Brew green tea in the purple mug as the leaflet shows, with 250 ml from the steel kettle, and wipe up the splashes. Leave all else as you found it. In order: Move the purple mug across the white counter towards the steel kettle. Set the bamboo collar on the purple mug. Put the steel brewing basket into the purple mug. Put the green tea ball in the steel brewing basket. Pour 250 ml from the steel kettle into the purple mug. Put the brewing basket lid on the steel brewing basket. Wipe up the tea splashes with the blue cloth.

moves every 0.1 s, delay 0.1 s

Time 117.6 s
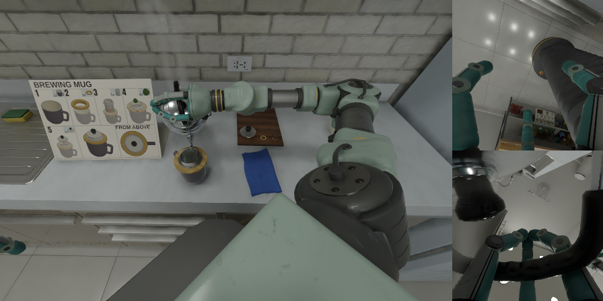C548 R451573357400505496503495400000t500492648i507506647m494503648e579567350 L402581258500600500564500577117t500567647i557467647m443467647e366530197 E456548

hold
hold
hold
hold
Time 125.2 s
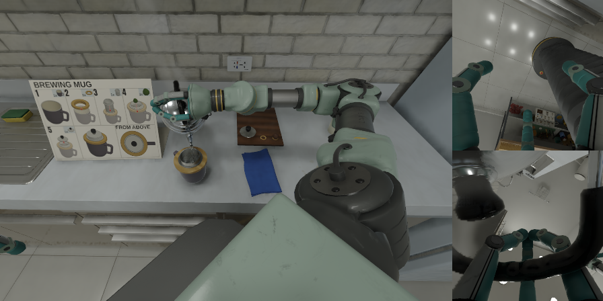C548 R451573357400506496503496400000t500492648i507506647m494503648e579566350 L401581258500600500564500577117t500567647i557467647m443467647e366530197 E456548

R501498501
R501498502500500499500
R501497503499500498500
R501497505497500498500
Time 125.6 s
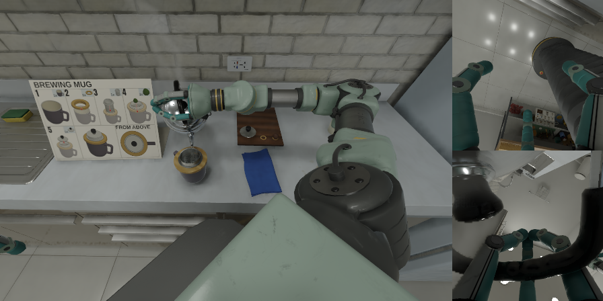C548 R451573358400506496503494400000t500492648i507506647m494503648e579567350 L401581258500600500564500577117t500567647i557467647m443467647e366530197 E456548

R500497507496500498500
R500497508495500498500
R500497509493500498500
R500497510492500498500
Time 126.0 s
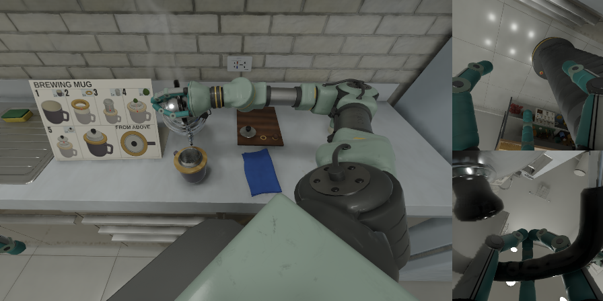C548 R450573361400507496503485401000t500492648i507506647m494503648e578567351 L401581258500600500564500577117t500567647i557467647m443467647e366530197 E456548

R500497511492500498500
R499498510492500497500
R499499509493500497500
R499499507494500498500
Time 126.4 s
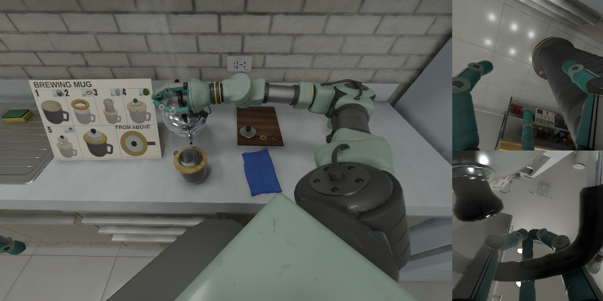C548 R450572365400508495503474403000t500492648i507506647m494503648e577568351 L401581258500600500564500577117t500567647i557467647m443467647e366530197 E456548

R500499505496500498500
R501498503497500498500
R501497502
R501497501500500499500
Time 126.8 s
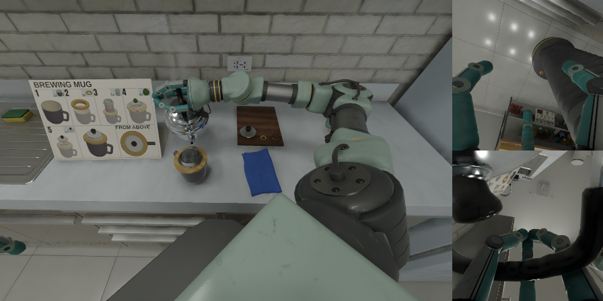C548 R449573367400508494503467406000t500492648i507506647m494503648e576568352 L402581258500600500564500577117t500567647i557467647m443467647e366530197 E456548

hold
R501499499501500499500
R501498498
hold
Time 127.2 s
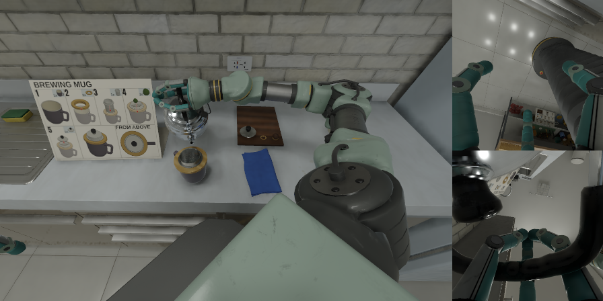C548 R449573367400508494503466406000t500492648i507505647m494503648e576569352 L402581258500600500564500577117t500567647i557467647m443467647e366530197 E456548

R501497498
hold
hold
hold
